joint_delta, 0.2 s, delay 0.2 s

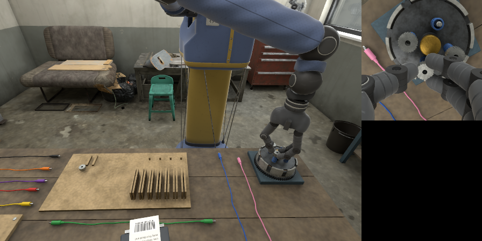R joints 99 5 -111 92 -70 8 120, 729 149 115, 1 0 -100, 55 83 0, 9, tips 0 -16 176, 15 14 177, -15 17 178. Torso joints 732. Base. Camera 1229 -191 579, -82 -1 -57, -2 100 1

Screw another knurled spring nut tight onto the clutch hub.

R499500499501501496759491t500519491i500487495m500482493 T501 B500500500
